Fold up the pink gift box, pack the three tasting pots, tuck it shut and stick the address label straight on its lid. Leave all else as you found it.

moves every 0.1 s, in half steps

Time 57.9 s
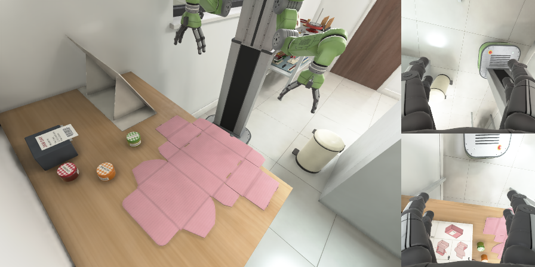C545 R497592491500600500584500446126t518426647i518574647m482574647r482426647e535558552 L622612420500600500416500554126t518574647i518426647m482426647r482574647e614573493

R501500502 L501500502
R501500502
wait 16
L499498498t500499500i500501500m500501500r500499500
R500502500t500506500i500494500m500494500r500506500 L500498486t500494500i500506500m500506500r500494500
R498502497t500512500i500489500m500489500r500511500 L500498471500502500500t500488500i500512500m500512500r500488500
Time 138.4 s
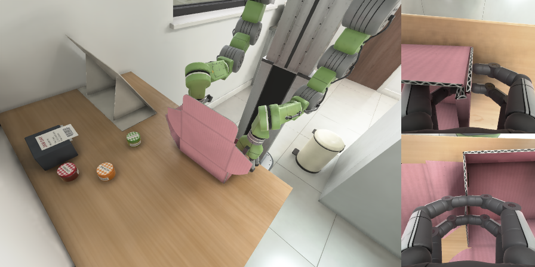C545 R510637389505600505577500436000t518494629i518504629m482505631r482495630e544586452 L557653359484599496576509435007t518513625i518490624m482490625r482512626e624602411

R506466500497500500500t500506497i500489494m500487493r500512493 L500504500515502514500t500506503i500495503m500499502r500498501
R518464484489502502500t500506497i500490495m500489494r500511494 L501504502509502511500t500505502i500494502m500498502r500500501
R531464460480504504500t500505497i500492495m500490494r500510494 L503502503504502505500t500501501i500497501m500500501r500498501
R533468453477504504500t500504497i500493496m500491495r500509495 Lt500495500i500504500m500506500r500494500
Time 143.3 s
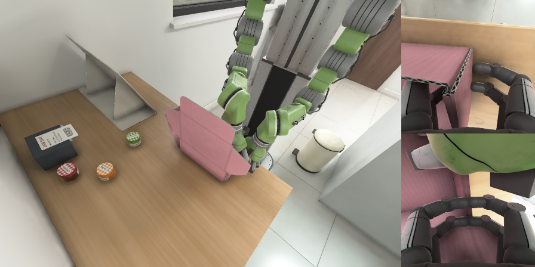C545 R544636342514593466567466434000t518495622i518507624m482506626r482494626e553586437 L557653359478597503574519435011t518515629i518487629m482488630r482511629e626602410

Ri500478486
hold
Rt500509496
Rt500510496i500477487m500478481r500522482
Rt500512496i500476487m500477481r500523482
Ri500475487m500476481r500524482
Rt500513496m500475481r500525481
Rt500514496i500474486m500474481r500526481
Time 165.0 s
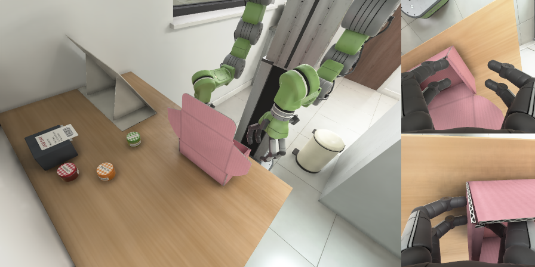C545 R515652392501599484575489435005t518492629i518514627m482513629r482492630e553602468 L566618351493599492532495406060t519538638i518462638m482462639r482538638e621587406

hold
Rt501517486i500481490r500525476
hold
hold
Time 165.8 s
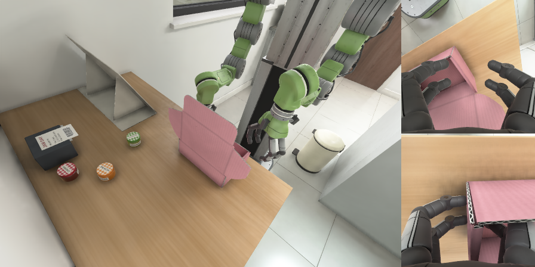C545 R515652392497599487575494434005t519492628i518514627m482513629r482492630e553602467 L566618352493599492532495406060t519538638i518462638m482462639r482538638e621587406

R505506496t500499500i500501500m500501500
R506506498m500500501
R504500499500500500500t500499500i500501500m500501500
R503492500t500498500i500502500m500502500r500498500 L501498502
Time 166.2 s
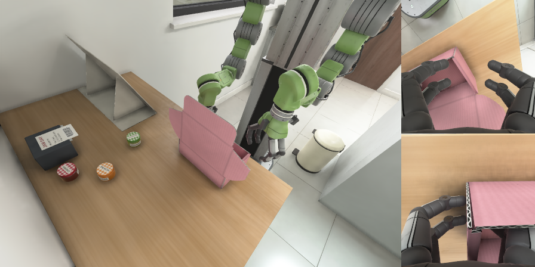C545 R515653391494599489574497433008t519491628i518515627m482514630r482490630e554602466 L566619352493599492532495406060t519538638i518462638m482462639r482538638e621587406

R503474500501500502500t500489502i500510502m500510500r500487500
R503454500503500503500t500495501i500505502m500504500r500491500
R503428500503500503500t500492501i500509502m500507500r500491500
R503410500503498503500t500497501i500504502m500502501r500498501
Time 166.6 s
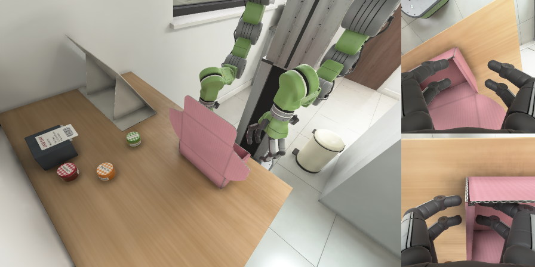C545 R516644391493599490574499433023t519483630i518522629m482520630r482481630e554600465 L566618352493599492532495406060t519538638i518462638m482462639r482538638e621587406

R495400510503484503500t500491502i500509502m500507501r500494501
R487402522505466503500t500488500i500512507m500511502r500489500
R479420534508450503500t500485505i500515513m500516509r500484507 L500498503
R474442541508440503500t500487508r500487508
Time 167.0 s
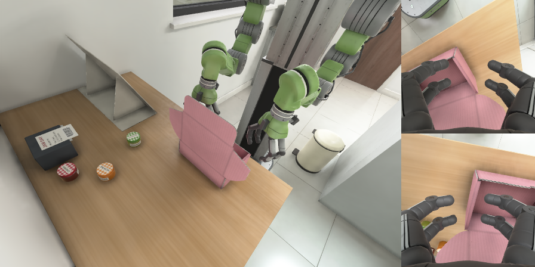C545 R513624395492599491587503451050t519470632i518536637m482532634r482470632e552592463 L566618352493599492532495406060t519538638i518462638m482462639r482538638e621587406

R476462536507446502500i500505505m500506505
R484476527504462502500i500499499m500501501
R492488515503480503500i500497497e501476507 Le499502498
Ri500498497
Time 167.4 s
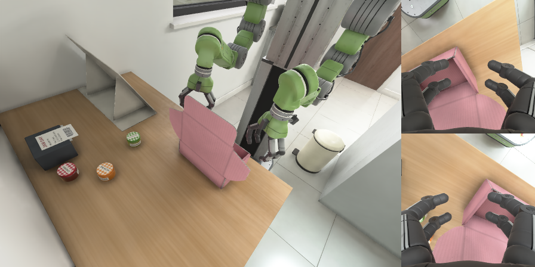C545 R510619400493599492597505477062t519462639i518539641m482538639r482462639e551587466 L565618352493599492532495406060t519538638i518462638m482462639r482538638e621587406

hold
R503500500500500500500
R501498502 Lm500499500
Lt500505503i500495503m500495503r500505503
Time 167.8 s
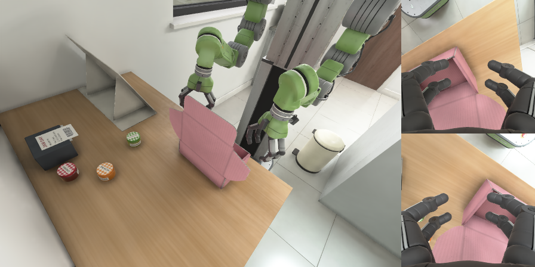C545 R509618400493599492598506479060t519462639i518538639m482538639r482462639e551586466 L566618352493599492532495406060t519538638i518462638m482462639r482538638e621587406

Lt500517508i500484508m500483508r500516508
Lt500527508i500473508m500472508r500527508
Lt500527505i500473505m500473505r500527505
Li500481500m500481500r500519500
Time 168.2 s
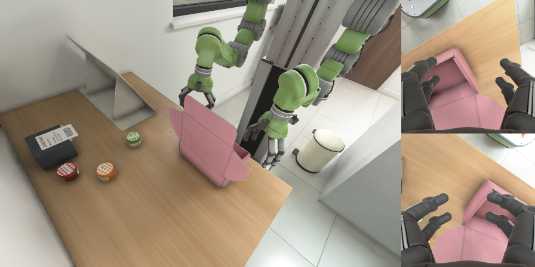C545 R509618400493599492598506479060t519462639i518538639m482538639r482462639e551586466 L566618352493599492532495406114t519565647i518435647m482435647r482565647e621587406

Lt500509499i500491499r500509499
hold
Lm500499500
hold
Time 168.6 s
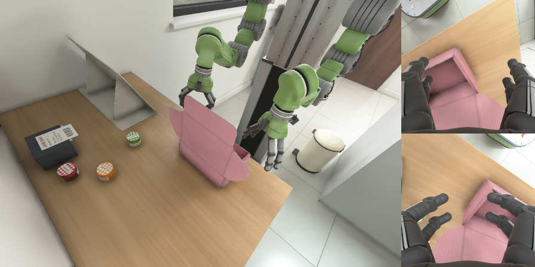C545 R509618400493599492598506479060t519462639i518538639m482538639r482462639e551586466 L566618352493599492532495406126t519574646i518426646m482426646r482574646e621587406

Rt500498501i500502501m500502501r500498501
Rt500489506i500511506m500511506r500489506
Rt500480508i500524508m500524508r500476508
Rt499473506i500530506m500530506r500470506
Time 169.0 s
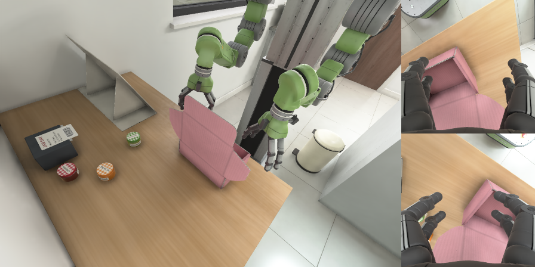C545 R509618400493599492598506479094t519445646i518556646m482556646r482444646e551586466 L566618352493599492532495406126t519575646i518426646m482426647r482574646e621587406

Rt499477502i500522502
Ri500513500m500512500r500487500
Rt500494499
Rr500498500
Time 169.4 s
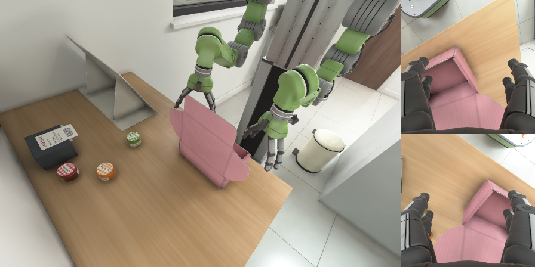C545 R509618400493599492598506479126t518427647i518575647m482574647r482426647e551586466 L566618352493599492532495406126t519575646i518426646m482426647r482574646e621587406

hold
R498498501500498500500t500506500i500496500m500497500r500504500 Lt499495500i500504500m500503500r500496500
R489500496501494502500t500513500i500490500m500491500r500509500 Lt499490500i500510500m500509500r500490500
R475500492501486502500t500512500i500489500m500489500r500511500 Lt500487500i500512500m500512500r500488500
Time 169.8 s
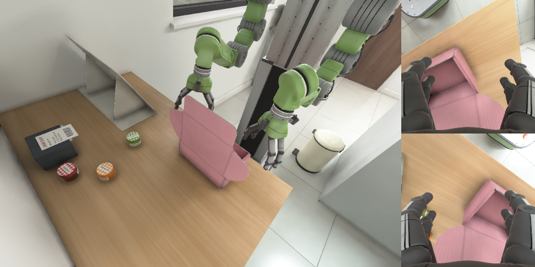C545 R508618400492599492598506481120t518433647i518569647m482569647r482430647e551586465 L566618352493599492532495406122t518569647i518431647m482430647r482569647e621587406

R459502485501476504500t500509500i500490499m500490499r500510499 Lt500490500i500512500m500511500r500488500
R442504478502466509500t500506500i500490499m500490499r500510499 Lt500493500i500512500m500511500r500488500
R428504475503458510500i500490500m500489500r500511500 Lt500495500i500512500m500511500r500488500
R423504474502454511500t500504500i500489500m500488500r500512500 Lt500495500i500512500m500511500r500488500
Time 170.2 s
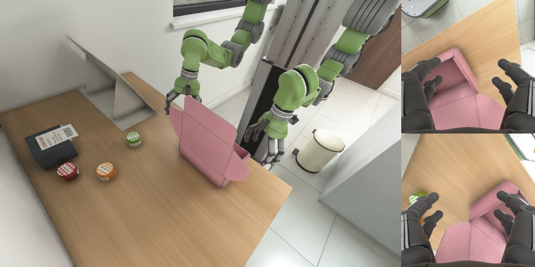C545 R494620395489599493599511509095t518444647i518554647m482554647r482446647e545584459 L566618352493599492532495406092t518557647i518448647m482447647r482552647e621587406

R418504475500454513500t500505500i500488500m500488500r500512500 Lt500494500i500512500m500511500r500488500
R417504474500454513500t500507500i500490500m500495500r500505500 Lt500493500i500505500m500511500r500495500
R418504472499454511500t500508500i500496500m500495500r500505500 Lt500492500i500505500m500504500r500495500
R418504472499452511500t500508500i500497500 Lt500491500i500503500m500504500r500497500
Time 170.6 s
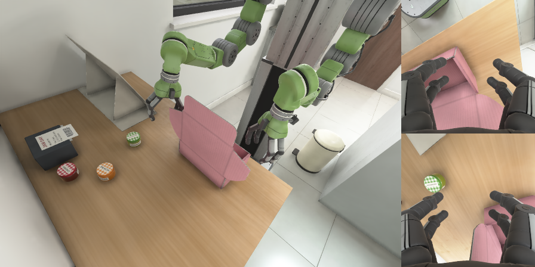C545 R477621389485598489589518541076t518452647i518544647m482545647r482455647e535580453 L565618352493599492532495406075t518548647i518457647m482457647r482543647e621587406

R418506472498452513500t500501500i500492499m500492500r500508500 Lt500501500
R420510474498456513500t500513499i500473496m500473496r500527496 Lt500492500i500518498m500519498r500482498
R424522476496464511500t500502500i500501500m500501500r500499500 Lt500499500i500501500m500501500r500499500
R430532476497472508500t500501500m500507501r500493501 Lt500496500m500497500
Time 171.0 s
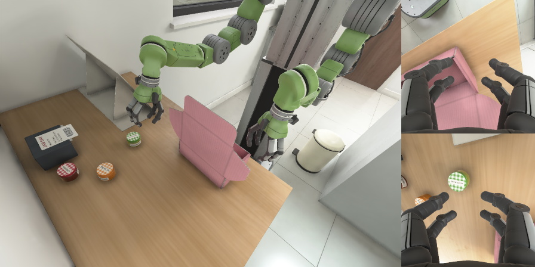C545 R462624383483597484574523564052t518461647i518529645m482529645r482470645e526576448 L565618352493599492532495406059t518542647i518467646m482467646r482533646e621587406

R442542481497482505500r500487501 Lt500499500
R456546485498490504500m500506500
R471538491
R485524495
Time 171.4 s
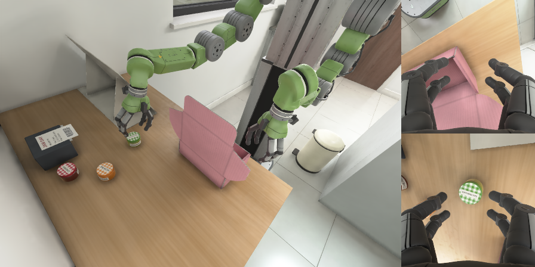C545 R451634379483597482567525570069t518457647i518543647m482543647r482458647e518572444 L565618352493599492532495406066t518541647i518460647m482459647r482540647e621587406

R496512498
R500502500
hold
hold
hold
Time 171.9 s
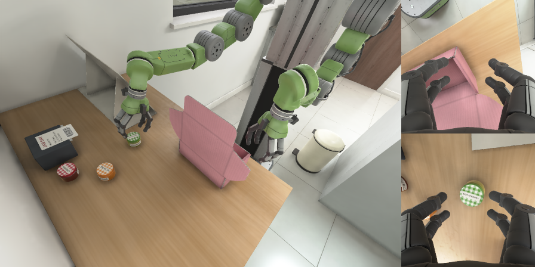C545 R450635379482597482567526570069t518457647i518543647m482543647r482458646e518572444 L565618352493599492532495406066t518541647i518459647m482459647r482540647e621587406

hold
R505498503
hold
R504496505
hold
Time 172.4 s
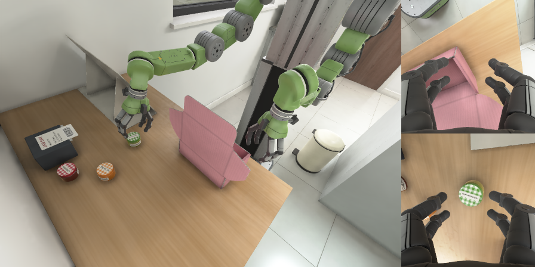C545 R451635379482597482567526570069t518457647i518543647m482543647r482458646e518572444 L565618352493599492532495406066t518541647i518459647m482459647r482540647e621587406

hold
R503498500
R501510502
R498532501
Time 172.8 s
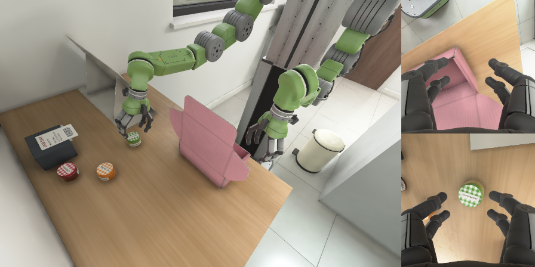C545 R450637379482597482567526570069t518457647i518543647m482543647r482458646e518572444 L565618352493599492532495406066t518541647i518459647m482459647r482540647e621587406

R496550501
R496558501
R498546501t500505500i500495500m500495500r500505500
R501522502t500511500i500489500m500489500r500511500
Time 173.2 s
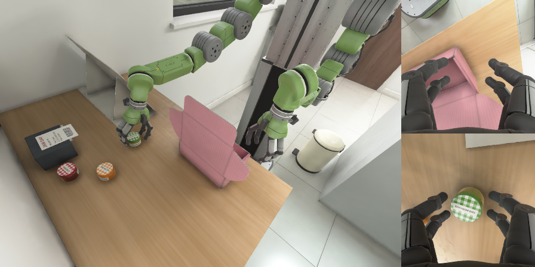C545 R449647379482597482567525570064t518460647i518541647m482541647r482460646e516572443 L565618352493599492532495406066t518541647i518459647m482459647r482540647e621587406

Rt500512500i500488500m500488500r500512500
R503498503t500512500i500488500m500488500r500512500
Rt500512500i500488500m500488500r500512500
Rt500502499i500497499m500497499r500502499
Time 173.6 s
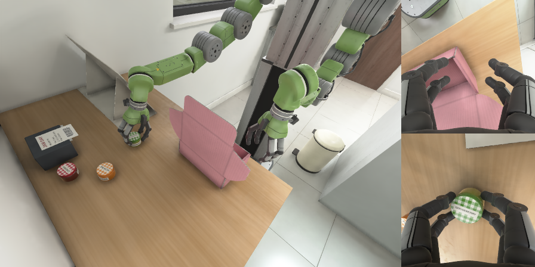C545 R449647379482597482567526570040t518472647i518529647m482529647r482472647e516572443 L566618352493599492532495406066t518541647i518459647m482459647r482540647e621587406

Rt500506497i500491497m500490497r500509497
Rt500513495i500481494m500481494r500518494
Rt500517494i500477492m500476492r500523492
Rt500516495r500522493
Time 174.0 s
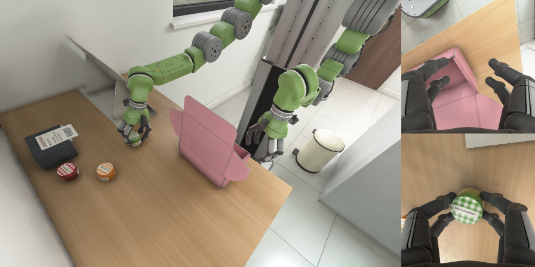C545 R449648379482597482567526570036t519474645i518527646m482527646r482474645e516572443 L565618352493599492532495406066t518541647i518459647m482459647r482540647e621587406

R504486502
R504466502
R501448502t500514496
R501442502
